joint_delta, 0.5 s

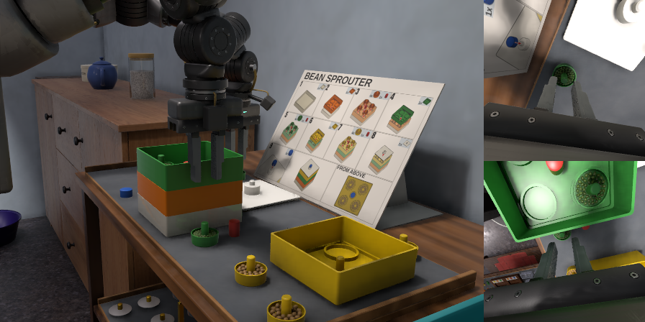R joints 118 20 -110 126 -67 16 -76, 419 -140 129, 0 0 -100, 100 0 0, 25. L joints 108 7 -129 69 -61 30 -102, 634 155 71, 0 0 -100, -97 -26 0, 25. Torso joints 644. Camera 99 -833 341, 47 85 -24, 88 -48 1

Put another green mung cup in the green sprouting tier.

R437500456519521409504500 L500500500500500501500500
